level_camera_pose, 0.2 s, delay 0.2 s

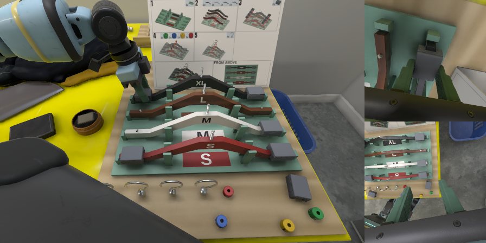R 300 -48 223, -10 97 20, 98 7 18, 46. L -115 349 385, 20 98 1, -2 -1 100, 35. Base. Head 26 52. Camera 411, 0 79 62, 100 0 0
R575488306490597520598507518046 L471587346520598501498499600035 B500500500 E500500

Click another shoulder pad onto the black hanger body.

L471588346520598500498500600000
